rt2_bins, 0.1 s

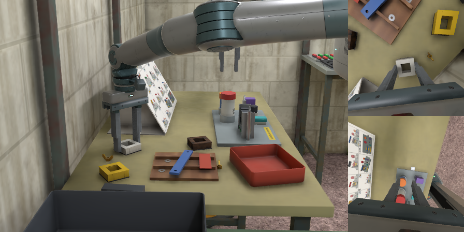R 422 -322 176, 0 1 -100, -100 -1 0, 40. L 745 51 18, 0 0 -100, 70 71 1, 58. Base. Camera 562 1195 454, 4 -96 -29, -100 -4 0

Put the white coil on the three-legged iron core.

0 128 126 126 128 128 128 176 128 128 129 128 128 128 149 128 128 128
